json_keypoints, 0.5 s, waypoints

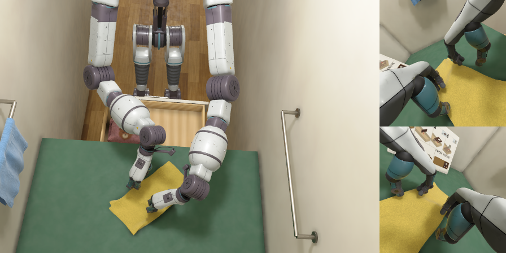R 712 -93 856, 1 0 -100, 82 -58 0, 44, tips 22 26 153, 30 90 154, 6 90 155. L 823 -3 849, -5 -2 -100, -27 96 0, 44, tips 21 -26 153, 30 -90 154, 6 -90 154. Base. Camera 1227 -76 2385, -45 13 -88, 6 99 11
{"right": {"points": [711.4, -93.1, 976.3, 686.3, -74.2, 856.2, 738.3, -111.0, 856.4], "thumb": [21.5, 26.1, 153.3], "index": [29.9, 90.1, 154.5], "middle": [5.8, 90.1, 154.8]}, "left": {"points": [828.2, -1.4, 968.9, 814.2, 27.4, 848.9, 831.3, -34.1, 849.2], "thumb": [21.2, -25.9, 152.9], "index": [29.9, -89.8, 154.5], "middle": [5.9, -90.4, 154.2]}, "base": [0.0, 0.0, 0.000]}

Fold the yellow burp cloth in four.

{"right": {"points": [711.6, -92.6, 976.8, 686.3, -73.7, 856.7, 738.6, -110.7, 856.9], "thumb": [21.7, 26.6, 153.0], "index": [29.8, 89.7, 154.4], "middle": [5.8, 89.8, 154.4]}, "left": {"points": [829.1, -2.9, 940.3, 815.4, 26.8, 820.5, 832.3, -35.0, 820.4], "thumb": [21.2, -25.6, 152.9], "index": [29.9, -89.9, 154.5], "middle": [5.9, -91.1, 154.2]}, "base": [0.0, 0.1, 0.000]}
